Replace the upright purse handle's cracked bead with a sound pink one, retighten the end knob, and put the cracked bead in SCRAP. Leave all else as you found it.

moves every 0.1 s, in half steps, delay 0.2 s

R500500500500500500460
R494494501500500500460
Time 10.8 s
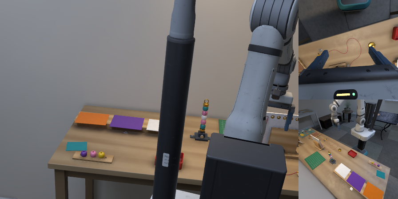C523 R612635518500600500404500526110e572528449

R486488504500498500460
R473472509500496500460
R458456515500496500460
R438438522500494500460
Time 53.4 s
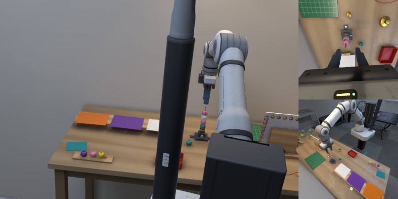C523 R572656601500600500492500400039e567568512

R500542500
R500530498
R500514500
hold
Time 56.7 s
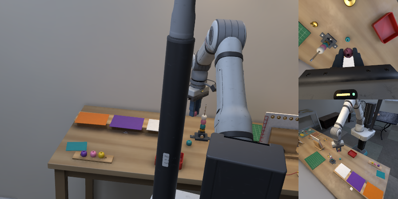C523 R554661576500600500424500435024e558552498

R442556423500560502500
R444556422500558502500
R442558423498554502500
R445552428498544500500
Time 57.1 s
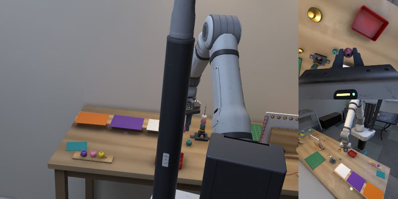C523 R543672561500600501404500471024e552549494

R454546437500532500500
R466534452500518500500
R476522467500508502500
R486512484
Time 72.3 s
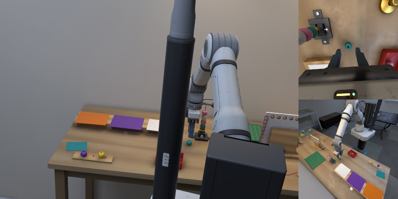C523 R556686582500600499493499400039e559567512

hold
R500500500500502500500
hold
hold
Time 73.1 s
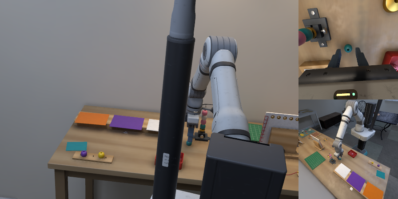C523 R556690583500600500492500400039e559569513

R498528500
R500522500
hold
hold
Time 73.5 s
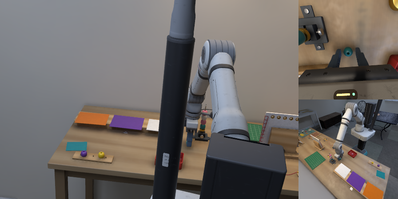C523 R556696583500600500492500400039e559572515

hold
hold
R500500500
R500500500500500500461
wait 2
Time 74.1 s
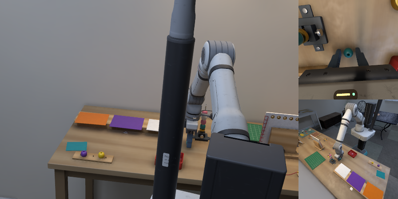C523 R556696583500600500492500400039e559573515

hold
hold
hold
hold
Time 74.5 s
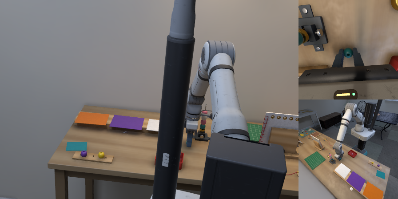C523 R556696583500600500492500400024e559573515

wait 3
R500494500
R500482498
R500460500
R500434500
R502410502
R504392503
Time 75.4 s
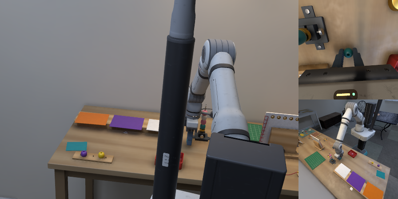C523 R556691583500600500492500400024e559569513

R509382509
R514382514
R521386524
R531394534
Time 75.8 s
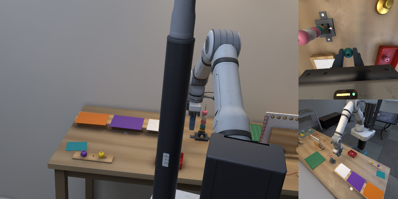C523 R558666585500600500492500400024e560559505

R542412547
R552436558
R554466558
R545494551
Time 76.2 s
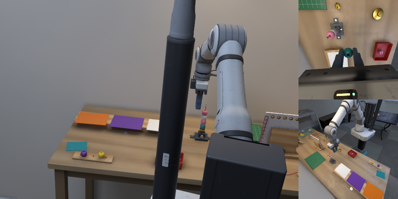C523 R564649592500600500492500400024e564559505

R531514534
R514524518
R505522505
hold
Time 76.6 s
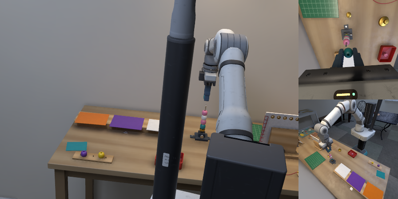C523 R572648601500600499492499400024e567567511

hold
R500500500
hold
hold
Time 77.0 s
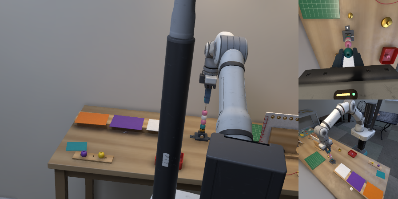C523 R572651601500600500492500400024e567567512

R500506498
R500510498
R500514500
R500514500
R500512500
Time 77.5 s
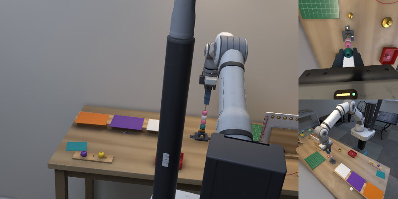C523 R572652601500600500492500400024e567568512

R500510500
hold
hold
hold
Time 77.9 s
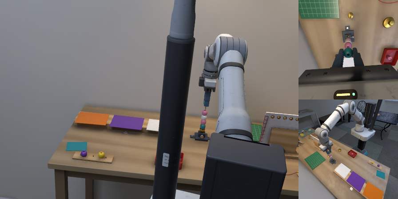C523 R572655601500600500492500400024e567569513

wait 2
R500506500
R500514498
R500522498
R500526500
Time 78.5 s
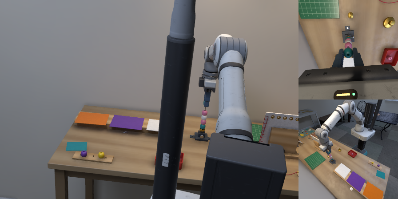C523 R572656601500600500492500400024e567569513

R500524500
R500516500
R500506500
R500502500
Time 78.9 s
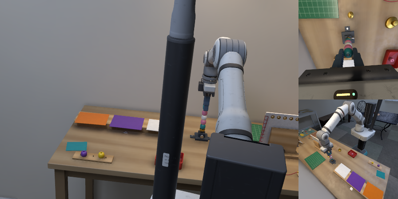C523 R572660601500600500492500400024e567570514

hold
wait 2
R500500498500500500515
hold
hold
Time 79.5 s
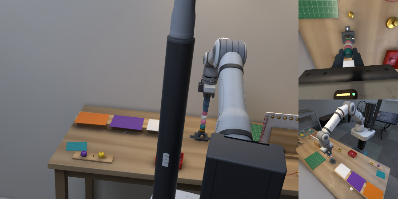C523 R572661601500600500492500400024e567570514

hold
R500498500
hold
hold
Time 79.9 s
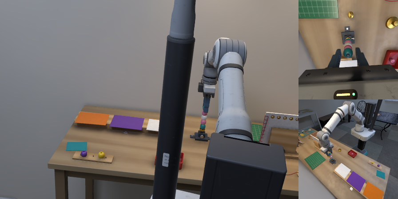C523 R572661601500600500492500400039e567570514

hold
R500494500
R500484500
R502466500
R508446497
R521442491
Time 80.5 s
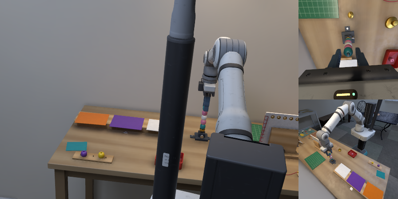C523 R572658601500600500492500400039e567569513

R541456487
R560486482
R574518481
R574550479
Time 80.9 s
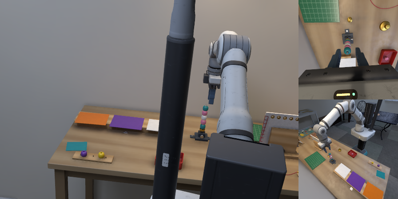C523 R580649599500600500492500400039e570565510

R564578482
R547598486
R531608492
R518604496
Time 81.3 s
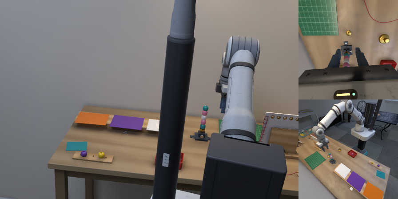C523 R593666595499600500492499400039e577568511

R510594497
R504572499
R502548500
R500526500
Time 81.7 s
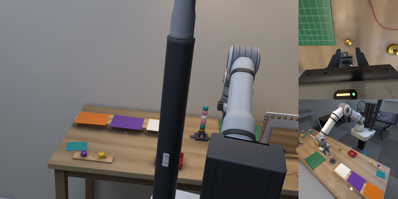C523 R595682595500600499492499400039e579577516

hold
hold
hold
hold
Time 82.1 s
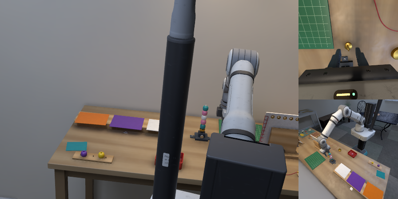C523 R595686595500600500492500400039e580578517

R500510500
R500524500
R500540500
R500546500
R500540498
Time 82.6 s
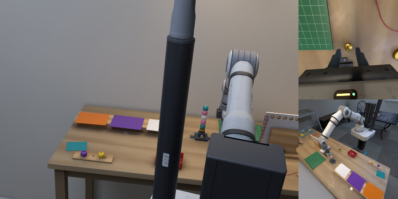C523 R595690595500600500492500400039e580581518

R500530498
R500514500
hold
hold
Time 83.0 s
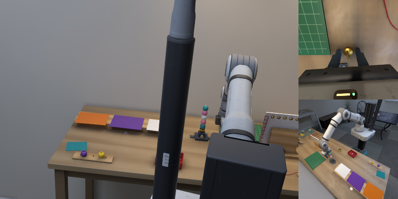C523 R595697595500600500492500400039e580584520

hold
R500500500500500500461
hold
hold
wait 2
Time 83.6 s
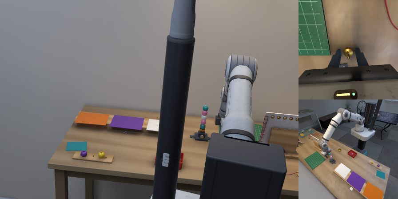C523 R595697595500600500492500400029e580584520

hold
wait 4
R500492498
R500482498
R500460500500494500500
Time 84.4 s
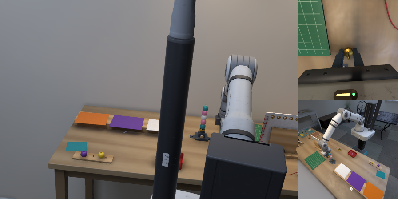C523 R595697595500600500492500400024e580584520

R498434500500486500500
R496408501500472500500
R494390499500458500500
R490382501500448500500
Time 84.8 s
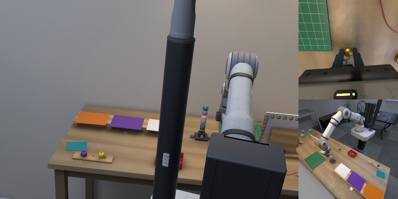C523 R595687595500600500498500400024e579577516

R486380504500442500500
R476386505500442500500
R465392508500442500500
R449412512500442498500
